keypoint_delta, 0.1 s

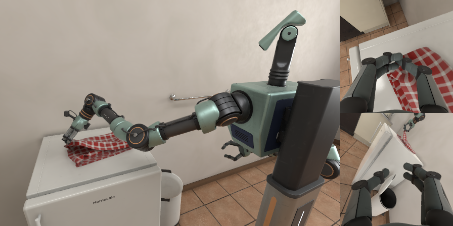R 349 574 920, -98 12 -13, -17 -70 69, 30, tips 0 -24 145, 12 23 147, -12 23 146. L -474 454 769, -58 79 -22, -13 18 98, 0, tips 0 5 142, 12 4 135, -12 -1 136. Camera 1419, 1 35 94, 100 -4 0

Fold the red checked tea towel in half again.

R500500500501503497499497503t500500500i500501499m500500500 L501515491500501501502499492t500477483i500504499m500509497
